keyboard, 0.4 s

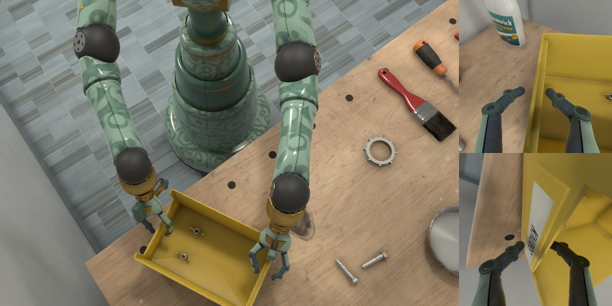R -159 841 104, 16 79 -59, 91 -35 -22, 25, tips 0 -18 96, 0 18 97. L 55 785 20, -22 64 -74, -93 9 35, 23, tips 0 17 96, 0 -17 97. Camera 1775, -1 95 31, 100 2 0

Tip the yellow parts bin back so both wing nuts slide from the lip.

R> f1 s1 x16 thumb 0 6 0 index 0 -6 0 L> a1 f1 s2 x15 thumb 0 -6 0 index 0 5 0
